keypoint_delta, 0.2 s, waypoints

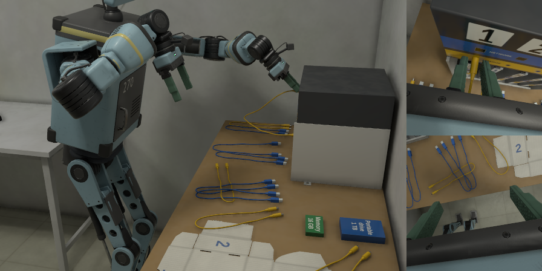R -67 416 1331, 38 92 -9, -24 0 -97, 110. L 347 532 1723, 68 71 -17, -25 0 -97, 22. Base. Camera 1632, -1 39 92, 100 2 0

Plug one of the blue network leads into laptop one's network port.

R501501500 L500501500499499500499499500
